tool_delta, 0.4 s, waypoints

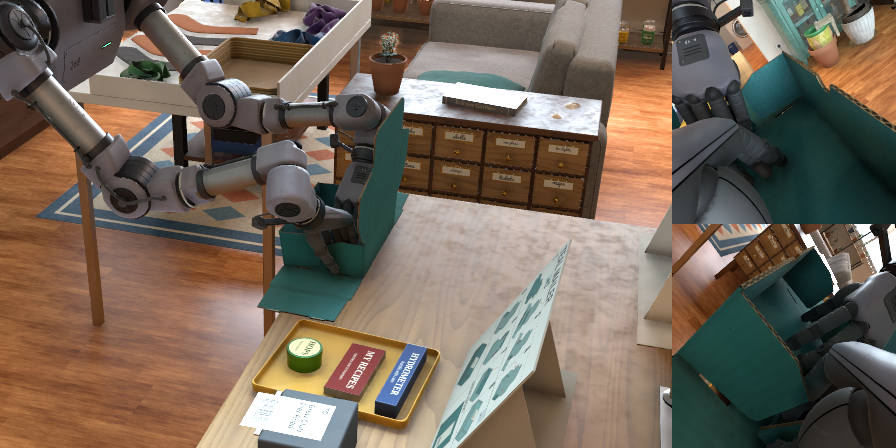R 21 922 1618, 34 93 -10, 30 -1 95, 0, tips 15 38 123, 21 50 125, 5 50 124, -11 50 121, -29 50 109. L 43 926 1764, -3 100 -2, 31 3 95, 96, tips 15 11 122, 26 -105 124, 5 -106 125, -16 -106 121, -39 -101 104. Base. Camera 1781, 1 46 89, 100 -2 0

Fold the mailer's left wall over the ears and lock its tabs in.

R508497513501502500501t504527487i499486493m500494496r500496498l500499500 L505498454498499500500t500500501i500500499m500506502r500500501l499498499 B500500500
